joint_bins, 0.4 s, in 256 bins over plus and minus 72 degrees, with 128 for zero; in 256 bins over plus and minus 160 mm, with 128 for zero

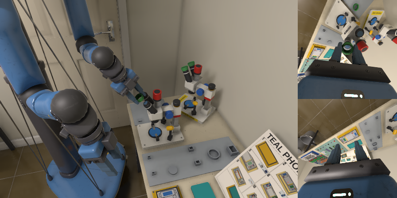R joints 35 -4 126 11 -106 -31, 396 -391 299, 32 0 -95, 0 100 0, 44. L joints -56 8 104 -30 -101 6, 411 -75 282, 48 16 -86, 54 72 44, 33. Torso joints 828. Base. Camera 543 -684 801, -11 75 -65, 99 14 -1

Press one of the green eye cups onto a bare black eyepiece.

128 128 128 128 128 128 119 130 131 121 127 132 127 1 128 128 128 128
